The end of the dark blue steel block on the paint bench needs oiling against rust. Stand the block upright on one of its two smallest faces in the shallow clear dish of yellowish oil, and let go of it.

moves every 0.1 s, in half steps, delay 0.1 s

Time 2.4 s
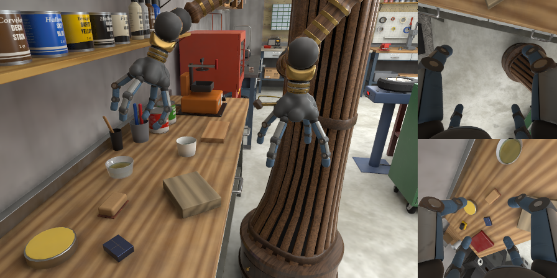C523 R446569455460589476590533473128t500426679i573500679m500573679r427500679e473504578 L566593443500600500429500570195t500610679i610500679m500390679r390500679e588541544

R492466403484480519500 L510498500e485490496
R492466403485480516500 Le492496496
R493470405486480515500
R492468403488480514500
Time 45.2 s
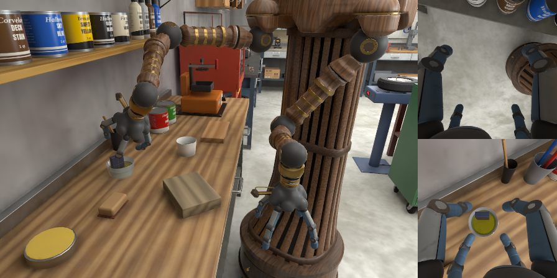C523 R422610498453576545588546514100t500440679i559500679m500560679r440500679e464517564 L568668443500600500429500570195t500610679i610500679m500390679r390500679e586614545

R546494481
R533496488
R521496492
hold
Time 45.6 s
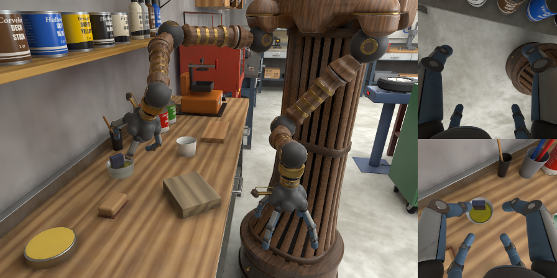C523 R432609494453576545588546514100t500440679i559500679m500560679r440500679e466517560 L568668443500600500429500570195t500610679i610500679m500390679r390500679e586614545

R504498499
hold
hold
hold
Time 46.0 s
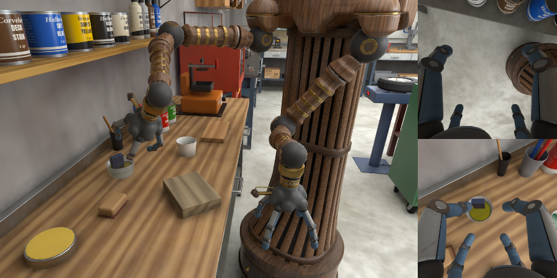C523 R433609493454576545588546514100t500440679i559500679m500560679r440500679e466517559 L568668443500600500429500570195t500610679i610500679m500390679r390500679e586614545

hold
hold
hold
hold
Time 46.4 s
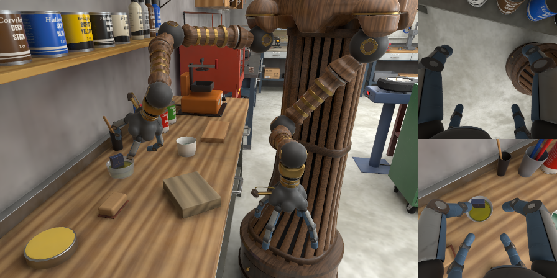C523 R433609493454576545588546514100t500440679i559500679m500560679r440500679e466517559 L568668443500600500429500570195t500610679i610500679m500390679r390500679e586614545

hold
hold
hold
hold
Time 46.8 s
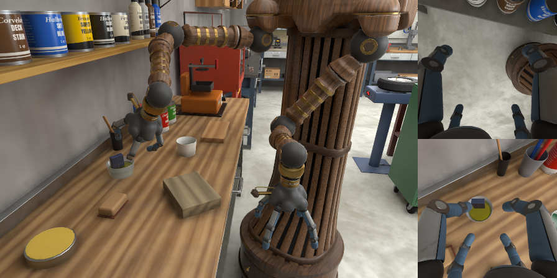C523 R433609493454576545588546514100t500440679i559500679m500560679r440500679e466517559 L568668443500600500429500570195t500610679i610500679m500390679r390500679e586614545

done
